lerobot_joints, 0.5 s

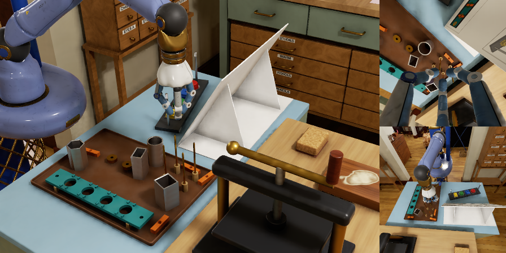R joints -27 48 -44 64 32 79 -25, 628 47 990, 0 0 -100, 98 21 0, 17, tips 0 -17 146, 14 8 145, -14 8 145. Torso joints 505. Base. Camera 1264 -802 1660, -48 68 -56, 83 56 -3
{"j1.pos": -27.3, "j2.pos": 47.9, "j3.pos": -44.5, "j4.pos": 64.3, "j5.pos": 31.8, "j6.pos": 79.4, "j7.pos": -24.6, "grip.pos": 12, "thumb_x.pos": 0.0, "thumb_y.pos": -17.2, "thumb_z.pos": 145.6, "index_x.pos": 14.2, "index_y.pos": 8.4, "index_z.pos": 144.9, "middle_x.pos": -13.6, "middle_y.pos": 7.9, "middle_z.pos": 145.0, "t1.pos": 504.9, "forward.pos": 0.0, "left.pos": 0.0, "turn_left.pos": 0.0}

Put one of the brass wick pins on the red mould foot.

{"j1.pos": -12.5, "j2.pos": 64.1, "j3.pos": -39.9, "j4.pos": 31.6, "j5.pos": 35.0, "j6.pos": 90.6, "j7.pos": -19.2, "grip.pos": 17, "thumb_x.pos": 0.0, "thumb_y.pos": -19.6, "thumb_z.pos": 146.9, "index_x.pos": 17.5, "index_y.pos": 9.8, "index_z.pos": 146.9, "middle_x.pos": -17.0, "middle_y.pos": 9.5, "middle_z.pos": 146.8, "t1.pos": 505.0, "forward.pos": 0.1, "left.pos": 0.0, "turn_left.pos": 0.0}
